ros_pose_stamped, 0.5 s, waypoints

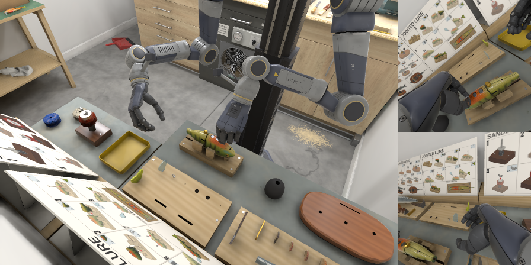R 482 -181 986, 0 75 -67, 100 0 0, 38, tips 15 20 124, 21 73 125, 4 73 125, -13 74 121, -28 76 110. L 414 40 979, 0 0 -100, -100 -1 0, 0, tips 15 -37 124, 16 -55 126, 6 -44 74, -10 -40 66, -21 -39 60. Base. Camera 878 237 1569, -56 -35 -75, -55 84 2
right_pose: {position: {x: 0.4818, y: -0.1808, z: 0.9860}, orientation: {x: -0.646, y: -0.645, z: -0.289, w: 0.288}}
right_gripper: {position: 0.0382}
right_thumb: {thumb_x: 0.0148, thumb_y: 0.0201, thumb_z: 0.1242}
right_index: {index_x: 0.0213, index_y: 0.0730, index_z: 0.1255}
right_middle: {middle_x: 0.0041, middle_y: 0.0734, middle_z: 0.1252}
right_ring: {ring_x: -0.0126, ring_y: 0.0737, ring_z: 0.1215}
right_little: {little_x: -0.0280, little_y: 0.0758, little_z: 0.1097}
left_pose: {position: {x: 0.4138, y: 0.0404, z: 0.9790}, orientation: {x: -0.711, y: 0.703, z: -0.001, w: 0.001}}
left_gripper: {position: 0.0000}
left_thumb: {thumb_x: 0.0148, thumb_y: -0.0371, thumb_z: 0.1238}
left_index: {index_x: 0.0161, index_y: -0.0554, index_z: 0.1255}
left_middle: {middle_x: 0.0057, middle_y: -0.0439, middle_z: 0.0739}
left_ring: {ring_x: -0.0098, ring_y: -0.0399, ring_z: 0.0662}
left_little: {little_x: -0.0210, little_y: -0.0386, little_z: 0.0598}
base: {forward: 0.0000, left: 0.0000, turn_left: 0.000}

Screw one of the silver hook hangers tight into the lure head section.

right_pose: {position: {x: 0.4818, y: -0.1803, z: 0.9861}, orientation: {x: -0.646, y: -0.645, z: -0.289, w: 0.288}}
right_gripper: {position: 0.0384}
right_thumb: {thumb_x: 0.0148, thumb_y: 0.0196, thumb_z: 0.1242}
right_middle: {middle_x: 0.0038, middle_y: 0.0734, middle_z: 0.1253}
right_ring: {ring_x: -0.0124, ring_y: 0.0729, ring_z: 0.1214}
right_little: {little_x: -0.0279, little_y: 0.0759, little_z: 0.1097}
left_pose: {position: {x: 0.4126, y: 0.0410, z: 0.9783}, orientation: {x: -0.314, y: 0.949, z: -0.024, w: 0.007}}
left_gripper: {position: 0.0001}
left_thumb: {thumb_x: 0.0151, thumb_y: -0.0441, thumb_z: 0.1220}
left_index: {index_x: 0.0172, index_y: -0.0456, index_z: 0.1232}
left_middle: {middle_x: 0.0067, middle_y: -0.0439, middle_z: 0.0719}
left_ring: {ring_x: -0.0098, ring_y: -0.0409, ring_z: 0.0642}
left_little: {little_x: -0.0210, little_y: -0.0396, little_z: 0.0578}
base: {forward: -0.0002, left: -0.0002, turn_left: 0.000}
